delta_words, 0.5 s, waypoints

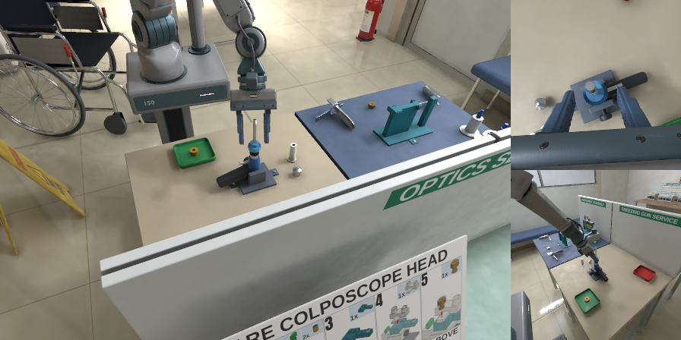R 4 535 619, 4 86 -50, -100 -1 -9, 52. Base. Camera 676, 1 72 69, 100 -1 0

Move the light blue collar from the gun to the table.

R right 1 down 6 near 8 tipaway 0
